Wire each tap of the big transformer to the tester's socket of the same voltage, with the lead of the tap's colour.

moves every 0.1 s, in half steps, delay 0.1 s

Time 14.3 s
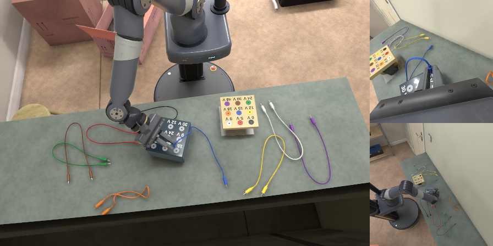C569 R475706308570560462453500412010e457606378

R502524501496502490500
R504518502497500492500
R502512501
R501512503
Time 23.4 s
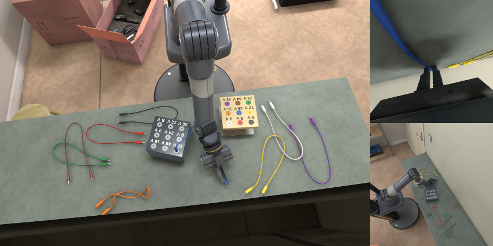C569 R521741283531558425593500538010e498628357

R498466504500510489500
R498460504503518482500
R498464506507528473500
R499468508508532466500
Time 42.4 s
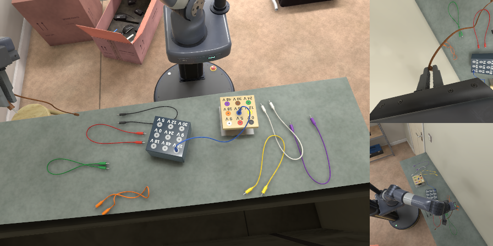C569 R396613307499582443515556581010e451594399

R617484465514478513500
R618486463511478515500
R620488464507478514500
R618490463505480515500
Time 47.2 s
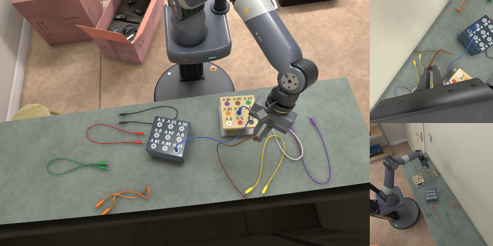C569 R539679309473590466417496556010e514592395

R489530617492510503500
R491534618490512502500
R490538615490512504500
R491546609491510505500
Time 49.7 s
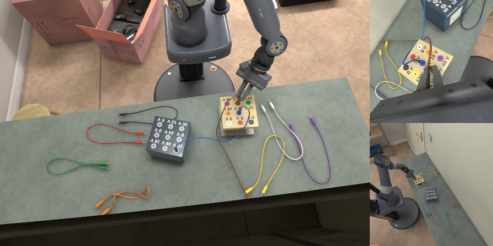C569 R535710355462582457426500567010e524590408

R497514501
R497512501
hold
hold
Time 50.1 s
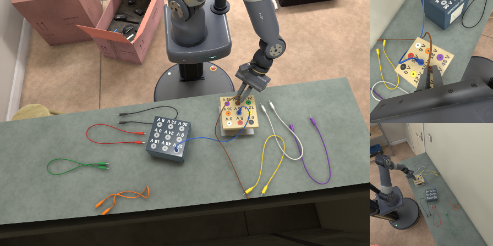C569 R535713355461582457425500567010e526591406

hold
R498512499
R498518499
R497522501
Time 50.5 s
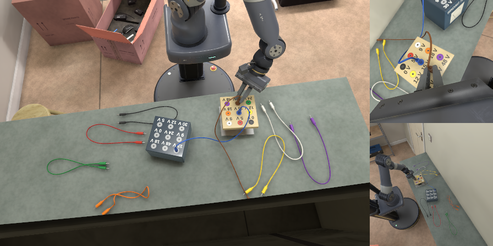C569 R535714355461582457426500567010e526592406

R496526498
R496524498
hold
hold
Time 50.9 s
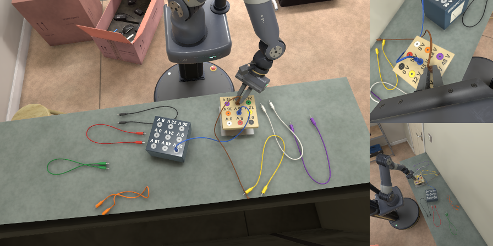C569 R535715355461581456425500567010e528593405

R496508498
R496500498
R496498498
hold
hold
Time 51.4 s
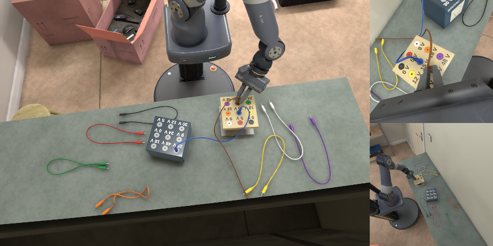C569 R535715355462582457425500567010e527593405

R497498501500500500516
hold
hold
R498498499
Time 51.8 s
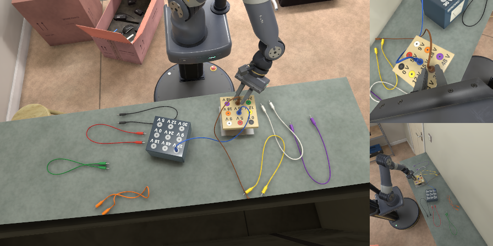C569 R535715355462582457426500567025e527592405

R503488503
R509472510499502497500
R515452511500508489500
R518434503501518477500
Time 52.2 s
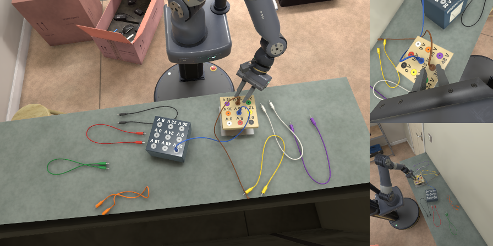C569 R536711356462582458426501568026e526591407

R516434477500526465500
R508452440499530461500
R502472414500530459500
R497484405500530459500
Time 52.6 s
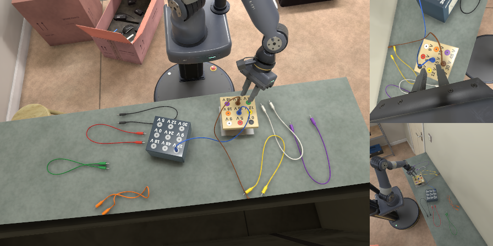C569 R539699348477591464444518581026e514585412

R495490404498532458500
R494492406498532458500
R495494404498530458500
R493496404498530458500
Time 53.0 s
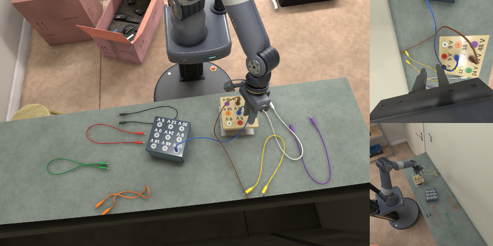C569 R539697327499594467473532591026e508586403

R493498408498530458500
R493500408498532458500
R494504406498532458500
R493512408498530458500
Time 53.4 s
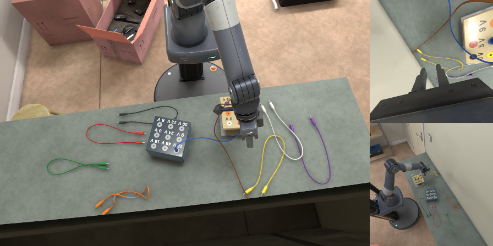C569 R538697306521591464507535593026e504591391

R493522410498532458500
R494532417498532458500
R495546424499532456500
R494558432499532456500
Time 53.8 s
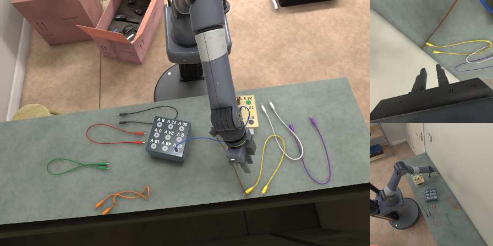C569 R537703286539581456539529587026e501601378

R494568443498530458500
R496574453498530458500
R496578459499530461500
R497576466500526465500
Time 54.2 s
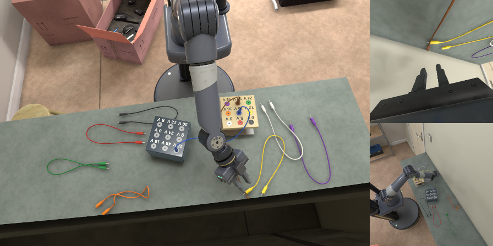C569 R536718273551566445565512575026e498616364

R497568477500518474500
R499550491499510487500
R501530498499504493500
R501512503
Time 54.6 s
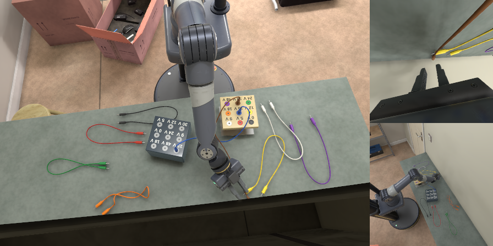C569 R536731268554558439575501567026e497630356

R501502503500500500500
R501498503
hold
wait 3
R500498504
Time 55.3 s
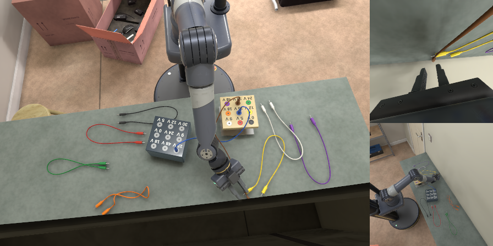C569 R536732268554558439575500566026e497632355

hold
hold
hold
R509502495500508500500
R518506488500518500500
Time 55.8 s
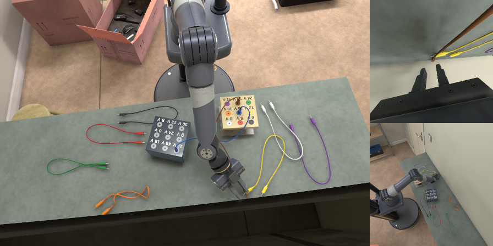C569 R536732269554558439575500566026e497631355

R527510483501524498500
R528514481501528498500
R523520486501524498500
R518526493500518500500
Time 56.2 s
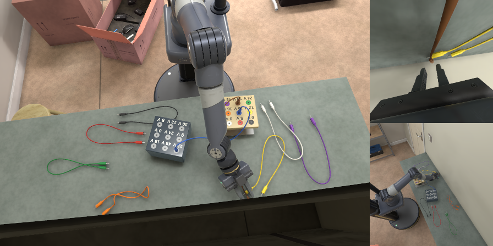C569 R541734265544557431585499553026e505634355

R509524495500510500500
R500520500
hold
hold
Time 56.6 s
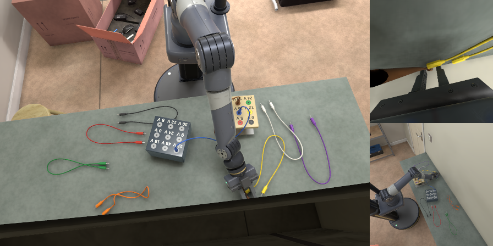C569 R544740263538558428589499546026e509639354

R499502502
R499502502500500500474
hold
hold
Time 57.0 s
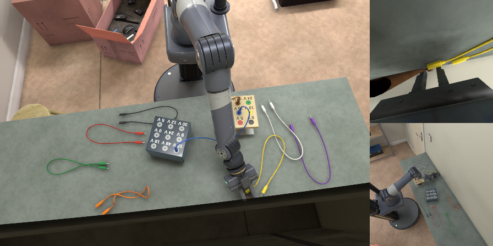C569 R544740263538557427589499546022e509639354

hold
hold
hold
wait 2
R501502503500500500510
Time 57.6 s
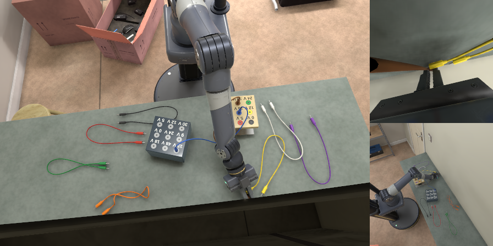C569 R543740263538557427589499545010e509639354

R501502503500500500507
R503502503
hold
R506500501
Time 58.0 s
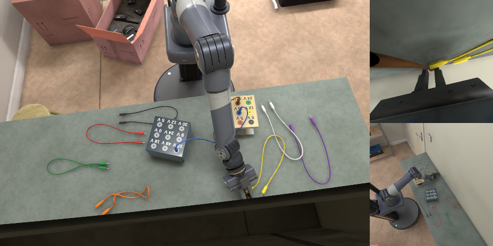C569 R543740263537557427589499545017e509639354

R508498497
R508498492
R505500489
R502502494
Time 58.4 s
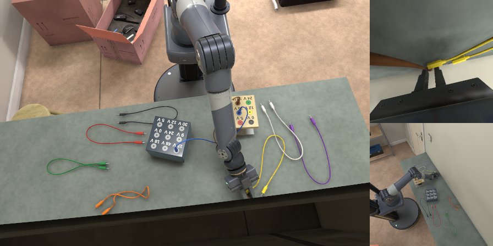C569 R544740262538557427589499545017e509639354

hold
hold
R501502498500500500483
hold
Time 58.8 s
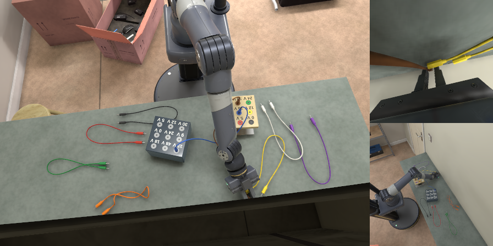C569 R545740262538557427589499546017e509640354

hold
hold
hold
hold
R498486510498496504500
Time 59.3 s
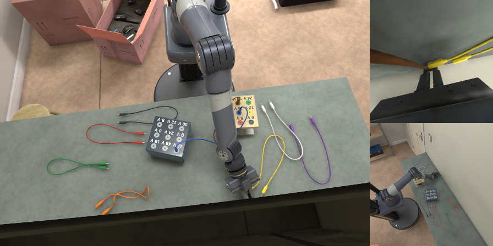C569 R545740262538557427589499546010e509640354

R497468523497490507500
R495456526489482515500
R492454523484472523500
R493456517479466530500
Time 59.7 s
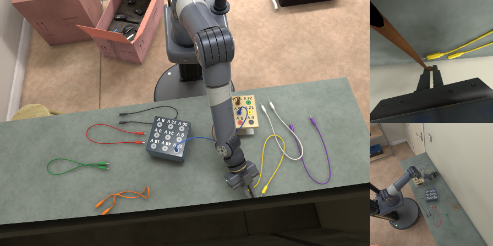C569 R544734266540557428583510554010e508634356

R492456514476464531500
R492458514474464530500
R492460514474464530500
R493460512474464530500
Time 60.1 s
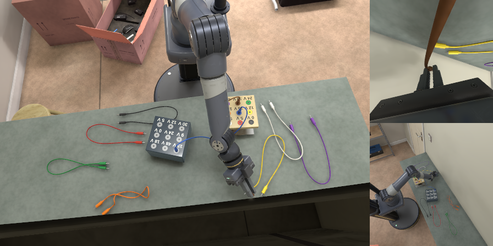C569 R543724269546554430561539569010e505626359

R491460511471464531500
R491460511472464530500
R491460511472464530500
R491460511472464530500
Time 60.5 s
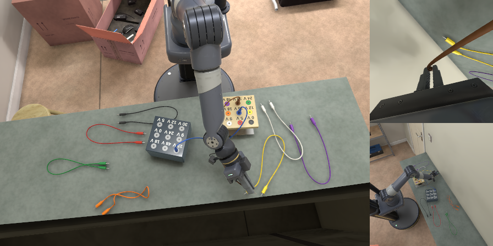C569 R541716271553551432529565571010e501621361

R489460511470466529500
R489462511470466529500
R491460511470464529500
R489462511470464531500
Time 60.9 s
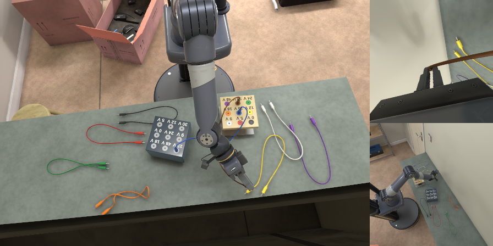C569 R539708273559549436494582557010e497616364

R490462509470466529500
R490462509470466529500
R489460511469466528500
R489462511469466528500
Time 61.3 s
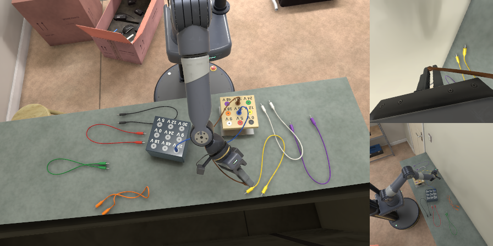C569 R537700275565548441463587531010e494611367

R490462509469466528500
R488464508470466529500
R488462508469466528500
R488462508469466528500
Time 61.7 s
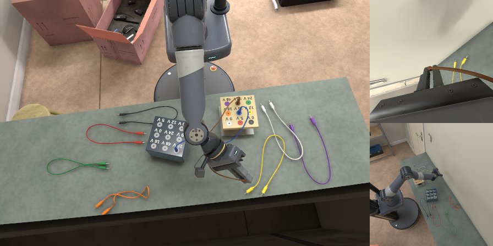C569 R535692277569550447440580498010e491607370

R488462508469466528500
R487462510469466528500
R487464510470466529500
R487464510470466529500
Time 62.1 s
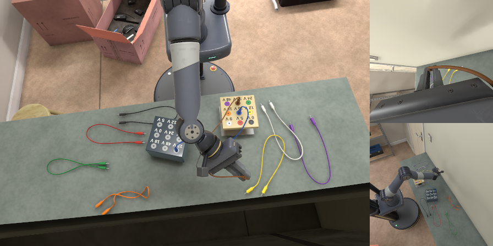C569 R532684278571553453430561463010e489604373

R487464510470466529500
R485464509468466530500
R485462509470466531500
R483464510470464529500
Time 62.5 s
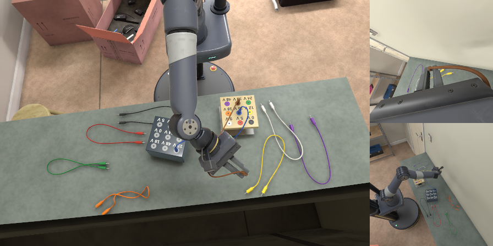C569 R529677280570558458433534434010e488601376

R483466508473466528500
R491480507484480517500
hold
hold
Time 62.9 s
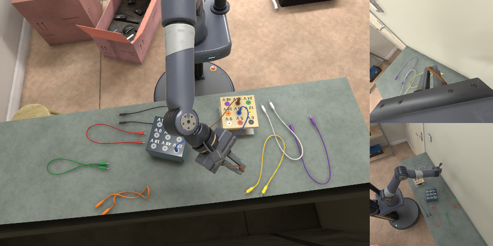C569 R527672281568563462444512418010e487598379

hold
R499498502500500500500
hold
R499496502497498501500
R493484506488484512500
R486470512478470526500
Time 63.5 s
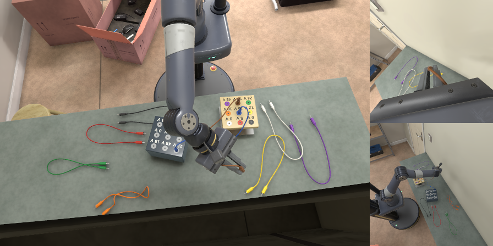C569 R527671281568563462444511418010e487598379

R481464514474466530500
R481466514474464530500
R480466516475462533500
R480468516476464531500
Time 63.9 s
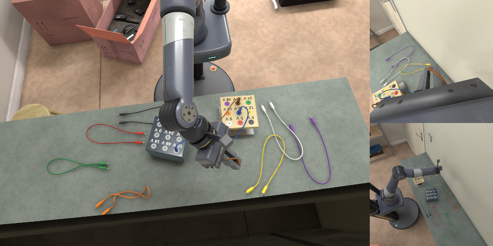C569 R523664284562572467470482406010e487595382

R480468517478464532500
R476468520479462534500
R475472522481462535500
R475474524481462533500
